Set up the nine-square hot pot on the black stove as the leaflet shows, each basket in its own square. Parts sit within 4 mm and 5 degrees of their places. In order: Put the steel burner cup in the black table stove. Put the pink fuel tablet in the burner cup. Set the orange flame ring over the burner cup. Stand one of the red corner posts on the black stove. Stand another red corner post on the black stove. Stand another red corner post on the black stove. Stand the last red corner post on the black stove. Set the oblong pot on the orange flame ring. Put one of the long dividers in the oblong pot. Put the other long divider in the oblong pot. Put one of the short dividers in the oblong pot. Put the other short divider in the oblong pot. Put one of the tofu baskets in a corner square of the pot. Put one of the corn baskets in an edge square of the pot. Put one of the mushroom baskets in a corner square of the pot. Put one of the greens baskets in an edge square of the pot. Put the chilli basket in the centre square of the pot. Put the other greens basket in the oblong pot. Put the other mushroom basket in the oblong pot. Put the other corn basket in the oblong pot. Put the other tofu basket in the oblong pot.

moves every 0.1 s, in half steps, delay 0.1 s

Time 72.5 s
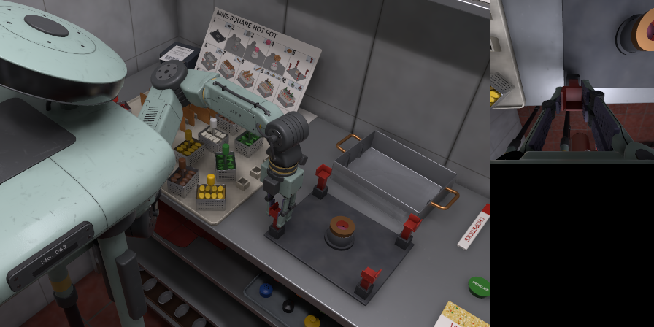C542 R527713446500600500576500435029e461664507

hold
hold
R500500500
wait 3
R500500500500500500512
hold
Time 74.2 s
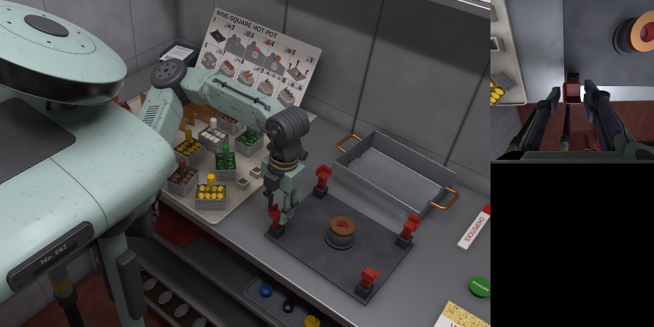C542 R529705447500600500578500438041e463659505

R586468542500444500500e537462477
R603498549500432500500e548478479
R611510552500428500500e555484476
R615510556501426498500e560486473
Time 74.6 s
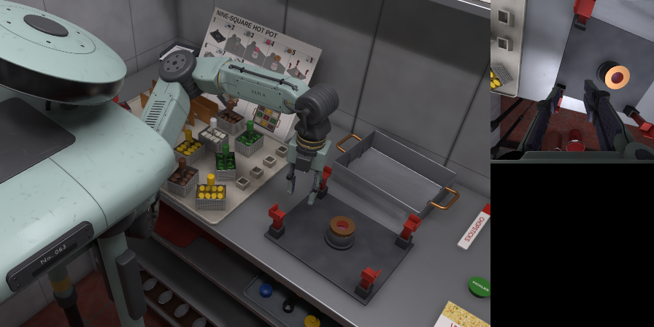C542 R547700456499600500597501475041e473653500

R611510555501426498500e564492471
R614510558501424498500e569498467
R612510554501426498500e573504462
R611510552502428497500e578508456
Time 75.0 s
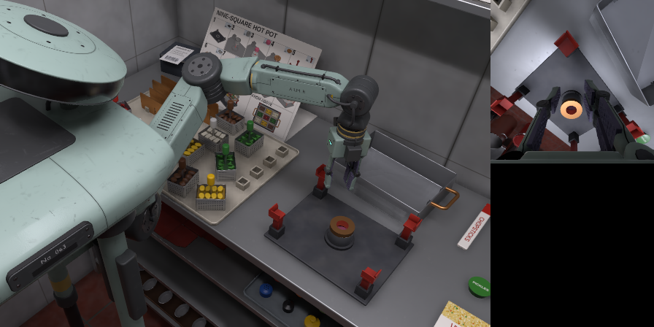C542 R568701466499600499597501522041e484653495

R605510550502432497500e579512451
R591512545502440497500e573514452
R559520529501462498500
R532522517501480498500
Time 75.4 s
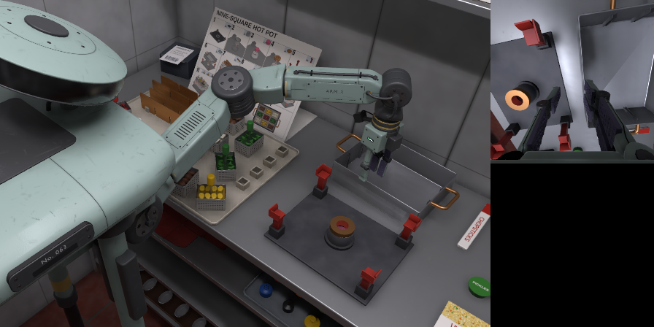C542 R591703477499600499573501568041e503656484

R512514507504492498500
hold
R500500500501500498500
hold
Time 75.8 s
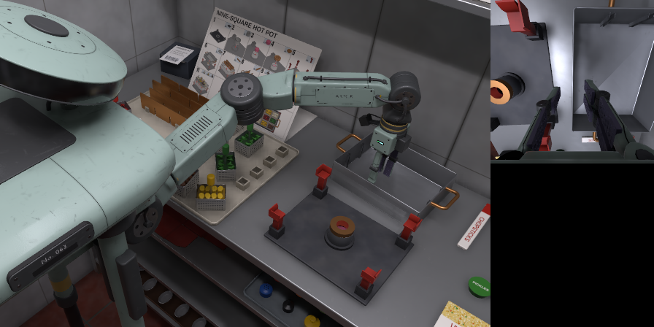C542 R593706479500600500569500572041e504657483

R500510500500500500481
R498528499500500500500
R496548499
R496558502
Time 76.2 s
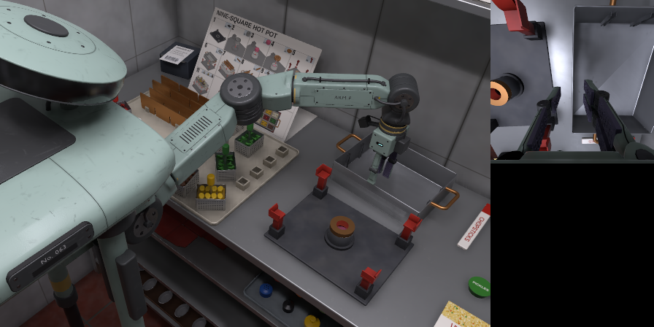C542 R593708479500600500569500572037e504658484

R499562502e496522512
R500562500
R500558500
R499550502
